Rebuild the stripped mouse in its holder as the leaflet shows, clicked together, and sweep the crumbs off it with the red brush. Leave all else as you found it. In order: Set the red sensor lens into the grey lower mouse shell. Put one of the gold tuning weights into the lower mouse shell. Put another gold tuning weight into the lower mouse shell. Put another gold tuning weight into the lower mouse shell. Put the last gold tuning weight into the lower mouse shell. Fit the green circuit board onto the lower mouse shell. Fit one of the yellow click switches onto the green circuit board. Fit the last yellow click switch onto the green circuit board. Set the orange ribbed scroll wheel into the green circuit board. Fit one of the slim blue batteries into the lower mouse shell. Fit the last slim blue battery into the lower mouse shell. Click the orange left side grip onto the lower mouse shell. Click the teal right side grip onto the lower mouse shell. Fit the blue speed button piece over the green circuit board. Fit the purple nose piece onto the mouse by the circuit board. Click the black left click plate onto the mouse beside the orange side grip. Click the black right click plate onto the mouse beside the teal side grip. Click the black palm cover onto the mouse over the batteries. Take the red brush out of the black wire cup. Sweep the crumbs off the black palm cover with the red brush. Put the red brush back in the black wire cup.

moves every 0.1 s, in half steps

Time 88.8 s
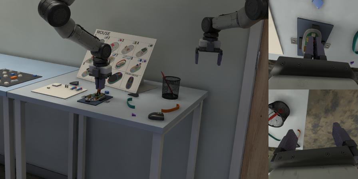C515 R592588699500600500600500492094e623514629 L467623689502600504590500457006e423532634

L500510500
L498510500
L500510500
L500506502
hold
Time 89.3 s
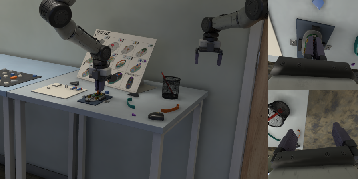C515 R592588699500600500600500492094e623514629 L467625689502600504590500457006e424533635

hold
L500500500
hold
hold
hold
L500500500500500500510
L500500500500500500505
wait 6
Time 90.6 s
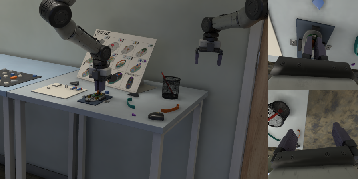C515 R592588699500600500600500492094e623514629 L467625689502600504590500457011e424533635

L500488500
L498476504500496500540
L487472513504480498540
L474476521508460497540
L460486532512438497540
